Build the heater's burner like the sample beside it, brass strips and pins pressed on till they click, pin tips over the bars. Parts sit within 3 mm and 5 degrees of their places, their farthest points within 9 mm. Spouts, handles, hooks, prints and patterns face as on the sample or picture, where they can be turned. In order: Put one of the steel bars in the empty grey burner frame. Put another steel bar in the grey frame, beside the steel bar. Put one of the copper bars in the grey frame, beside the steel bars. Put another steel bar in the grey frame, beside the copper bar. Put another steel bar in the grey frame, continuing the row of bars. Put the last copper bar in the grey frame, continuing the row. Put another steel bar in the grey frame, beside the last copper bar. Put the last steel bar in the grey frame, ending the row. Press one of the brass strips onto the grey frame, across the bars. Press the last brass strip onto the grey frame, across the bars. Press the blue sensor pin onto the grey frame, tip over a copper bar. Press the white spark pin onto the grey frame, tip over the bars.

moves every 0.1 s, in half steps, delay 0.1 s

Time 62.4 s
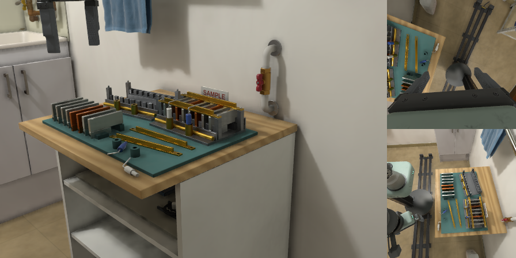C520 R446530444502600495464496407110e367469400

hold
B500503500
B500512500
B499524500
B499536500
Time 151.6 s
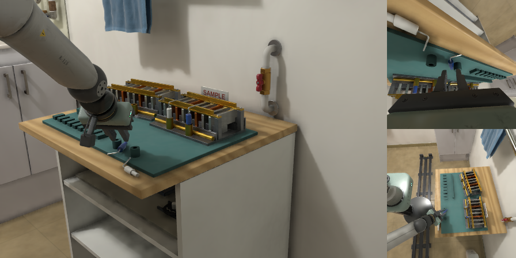C520 R454591485510574566401500516022e422493380

R501530499
R500526497
R499516499
hold
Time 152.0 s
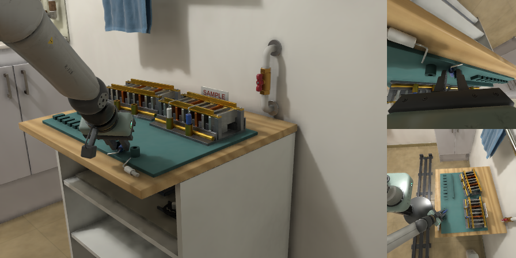C520 R454597485510574566401500516022e425493383

hold
hold
R500500500500500500478
hold
hold
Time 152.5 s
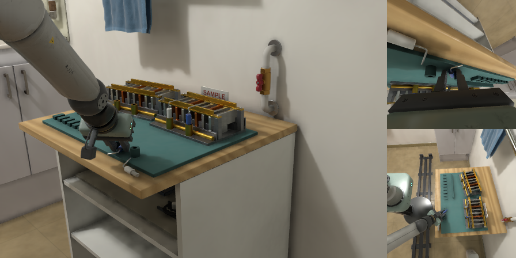C520 R454597485510574566401500516013e425493383

hold
R501492501
R501480504501504501500
R496470514504516510500
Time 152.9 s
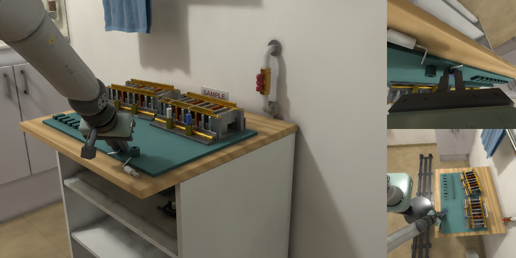C520 R455596485511574566401500516013e425492383

R494466532507536523500
R490468549511550536500
R494474554512560540500
R494480554508562544500
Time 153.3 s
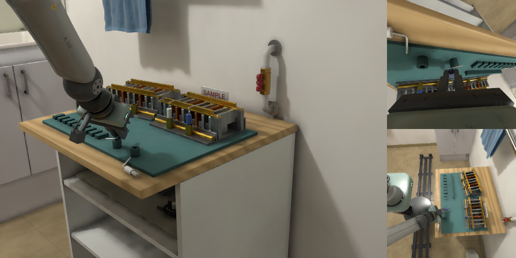C520 R453589493516573567413479544013e427472405

R496484561498558548500
R496486561486548553500
R496488561473536560500
R494488559466524563500
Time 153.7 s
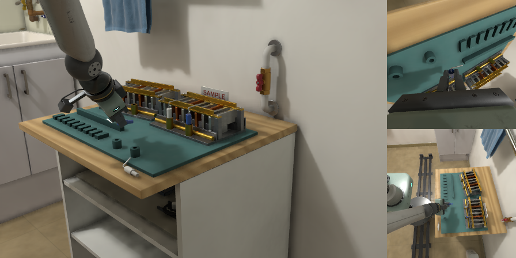C520 R452585506512582556450456575013e428464425

R494486556460514563500
R496484555459508564500
R496480558460510566500
R495480563466520566500e568584560
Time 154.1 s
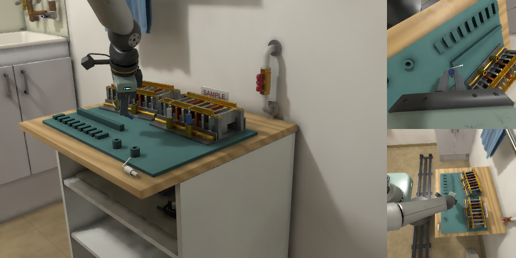C520 R452582519474592530480465591013e438472441

R496478571471534561500e569600540
R502480574479548554500e551584529
R503482578485558543500e529554523
R506486578491566535500e520540504
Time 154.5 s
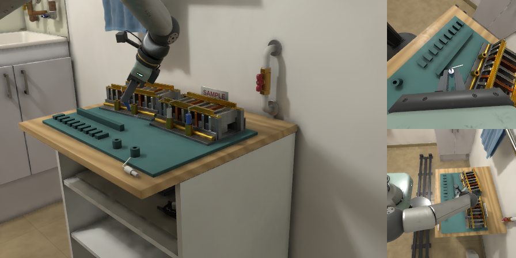C520 R451577535443578526521483596013e449489449

R509490575493570528500e512524492
R509496567495566524500e505510493
R507504556498556518500
R507514537498538513500
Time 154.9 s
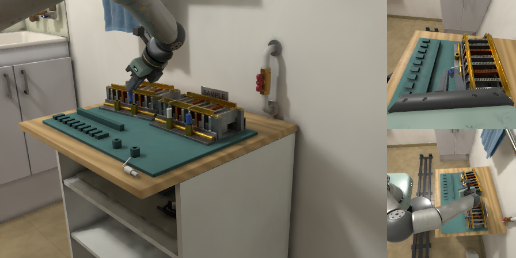C520 R453576551447568550566497575013e451493449

R505520517498518504500
R501518504500506500500
R500508500
hold
